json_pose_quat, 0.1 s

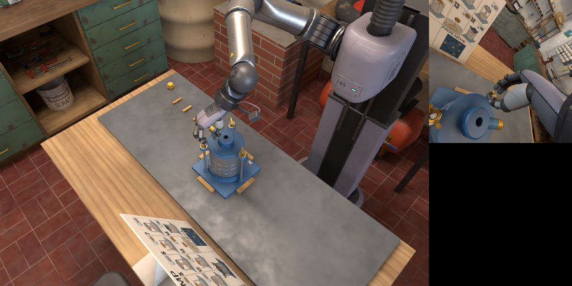R 572 -146 1062, -1 0 -100, 91 -41 0, 17, tips 13 24 105, 20 54 105, 6 54 105, -8 33 55. Base. Camera 937 292 1755, -41 -47 -78, -73 68 -3
{"arm": {"position": [0.572, -0.146, 1.062], "rotation": [0.001, -0.838, -0.545, 0.003], "gripper": 0.017, "thumb": [0.013, 0.024, 0.105], "index": [0.020, 0.054, 0.105], "middle": [0.006, 0.054, 0.105], "ring": [-0.008, 0.033, 0.055]}, "base": [0.000, 0.000, 0.000]}

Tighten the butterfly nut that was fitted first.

{"arm": {"position": [0.556, -0.122, 1.065], "rotation": [0.001, -0.615, -0.788, -0.001], "gripper": 0.018, "thumb": [0.014, 0.024, 0.104], "index": [0.019, 0.054, 0.105], "ring": [-0.008, 0.034, 0.055]}}
